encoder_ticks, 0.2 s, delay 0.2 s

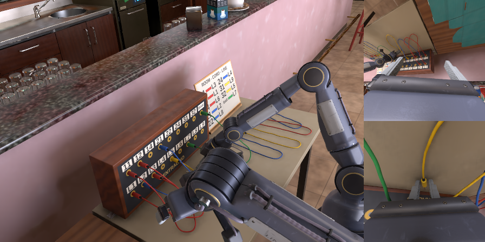R joints -6 33 6 102 -31 18 3, 568 -88 17, 50 28 -82, -50 87 0, 22. L joints -21 -28 -17 91 -10 84 -32, 312 331 326, 53 -28 -80, 47 88 0, 110. Torso joints 323. Base. Camera 3 719 832, 53 -68 -51, -81 -57 -8
1975,2421,2117,3211,1695,2256,2080,22,1812,1729,1857,3085,1931,2999,1686,110,323,0,0,2048

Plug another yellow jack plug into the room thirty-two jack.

1975,2421,2117,3211,1695,2257,2080,0,1812,1729,1857,3085,1931,2999,1686,110,323,0,0,2048
